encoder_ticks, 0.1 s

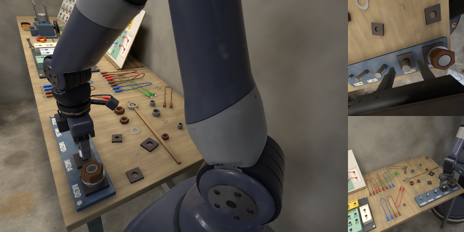R joints -20 34 105 0 40 116, 419 131 74, 1 0 -100, -99 10 -1, 61. Torso joints 550. Base. Camera 14 225 483, 55 -59 -59, -65 -75 15
1820,2440,3240,2046,2503,3368,61,550,0,0,2048

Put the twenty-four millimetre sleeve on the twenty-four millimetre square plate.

1861,2407,3236,2047,2541,3287,47,550,0,0,2048
